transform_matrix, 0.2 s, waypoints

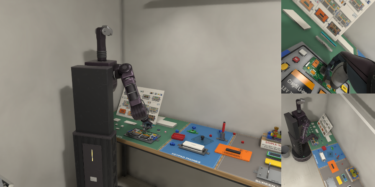R 194 -274 14, -11 4 -99, 94 -33 -12, 0, tips 14 33 91, 16 43 92, 6 36 62, -8 34 55, -18 33 50. Base. Camera -1351 -612 754, 94 23 -27, 24 -97 1
matrix: 0.333 0.936 -0.112 0.194 0.943 -0.331 0.037 -0.274 -0.002 -0.118 -0.993 0.014; gripper: 0.000; thumb: 0.014 0.033 0.091; index: 0.016 0.043 0.092; middle: 0.006 0.036 0.062; ring: -0.008 0.034 0.055; little: -0.018 0.033 0.050
base: 0.000 0.000 0.000

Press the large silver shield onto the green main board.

matrix: 0.332 0.937 -0.111 0.195 0.943 -0.331 0.033 -0.275 -0.006 -0.115 -0.993 0.014; gripper: 0.001; thumb: 0.015 0.035 0.090; index: 0.016 0.041 0.091; middle: 0.006 0.036 0.061; ring: -0.009 0.034 0.055
